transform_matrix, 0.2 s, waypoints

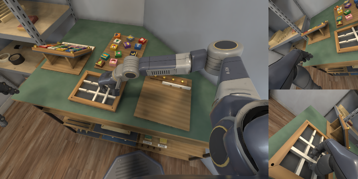R 480 33 29, 6 4 -100, 49 87 6, 5, tips 14 36 124, 23 56 125, 6 56 125, -10 43 56, -22 41 51. L 373 342 204, 0 0 -100, -100 0 0, 96, tips 15 12 123, 21 -106 124, 4 -106 125, -13 -107 122, -28 -104 102. Base. Head -13 57. Camera 102 -15 581, 53 -13 -84, -23 -97 0
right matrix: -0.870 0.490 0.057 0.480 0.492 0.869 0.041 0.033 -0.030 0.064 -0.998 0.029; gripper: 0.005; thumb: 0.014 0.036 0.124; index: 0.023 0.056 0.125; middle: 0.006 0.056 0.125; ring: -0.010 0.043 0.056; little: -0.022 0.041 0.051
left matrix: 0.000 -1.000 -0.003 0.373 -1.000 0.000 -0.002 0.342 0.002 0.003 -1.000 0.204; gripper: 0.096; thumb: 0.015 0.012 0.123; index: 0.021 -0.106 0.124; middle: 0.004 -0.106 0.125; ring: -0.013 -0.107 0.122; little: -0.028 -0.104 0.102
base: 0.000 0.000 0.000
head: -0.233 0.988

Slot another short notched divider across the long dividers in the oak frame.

right matrix: -0.870 0.491 0.038 0.480 0.493 0.869 0.053 0.033 -0.007 0.065 -0.998 0.024; gripper: 0.000; thumb: 0.017 0.056 0.116; index: 0.021 0.045 0.121; middle: 0.005 0.046 0.120; ring: -0.011 0.042 0.056; little: -0.021 0.040 0.052
left matrix: 0.000 -1.000 -0.001 0.373 -1.000 0.000 -0.002 0.342 0.002 0.001 -1.000 0.204
head: -0.231 0.987
